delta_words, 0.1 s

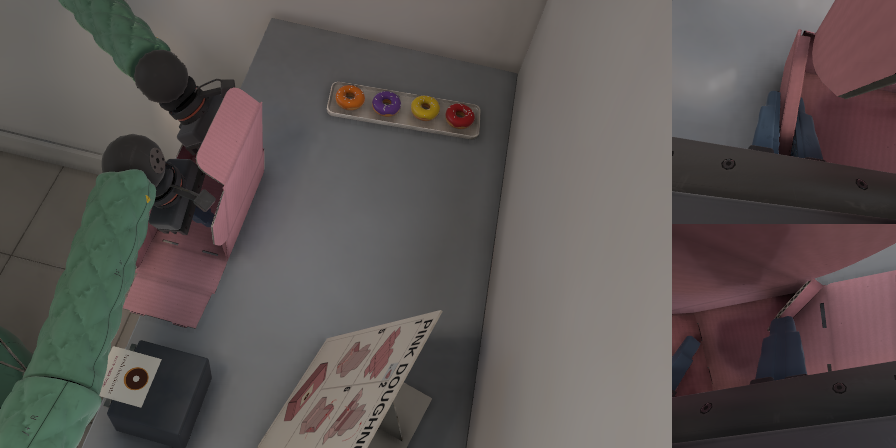R -133 1023 681, 45 88 16, -19 27 -94, 0. L -99 1059 849, 60 78 -16, -25 0 -97, 9. Base. Camera 1889, 7 83 55, 100 -8 0

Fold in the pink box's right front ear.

R left 42 up 27 near 13 tipnear 1 open 2 L down 3 tipaway 0 close 3 B500500500
